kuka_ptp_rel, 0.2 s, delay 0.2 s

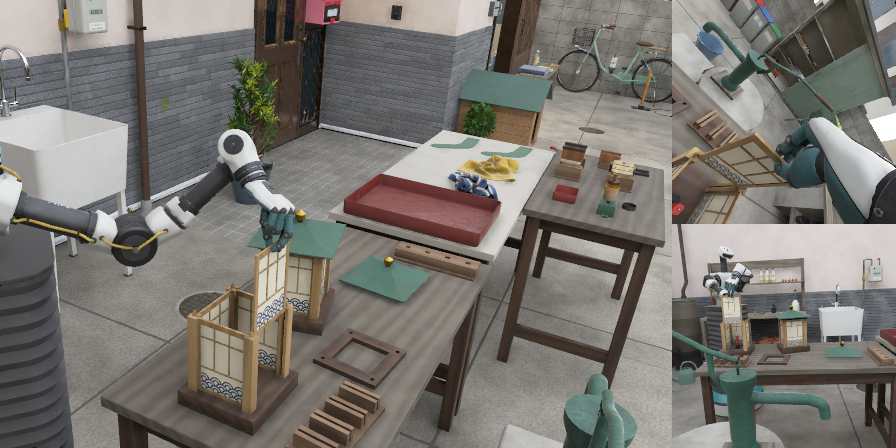R joints 60 2 73 -42 -105 22, 577 -370 1167, -17 -26 -95, 63 -77 10, 0, tips 15 39 124, 25 54 127, 5 54 125, -10 38 59, -21 40 53. Torso joints 392. Base. Camera 124 -1485 1758, 43 81 -40, 89 -44 8

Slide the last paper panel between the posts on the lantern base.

PTP_REL {A1 -3.46, A2 0.02, A3 0.56, A4 0.54, A5 2.06, A6 2.08}
